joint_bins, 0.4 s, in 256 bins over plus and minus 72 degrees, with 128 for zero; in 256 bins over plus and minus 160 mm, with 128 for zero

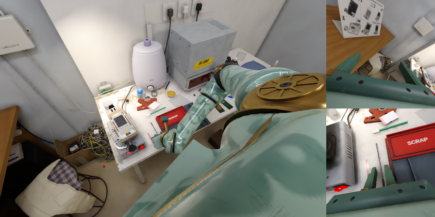R joints 55 52 -116 117 20 -89 -30, 351 -283 23, 60 -19 -77, -31 -95 0, 22. L joints -7 116 -82 135 -59 -86 28, 239 457 247, 91 -6 -41, 10 -93 36, 110. Torso joints 375. Base. Head -46 51. Camera 106 -55 655, 43 -45 -78, -72 -69 0

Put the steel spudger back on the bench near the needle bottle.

127 127 128 126 127 129 129 51 128 128 128 128 128 128 128 255 128 128 128 128 128 128
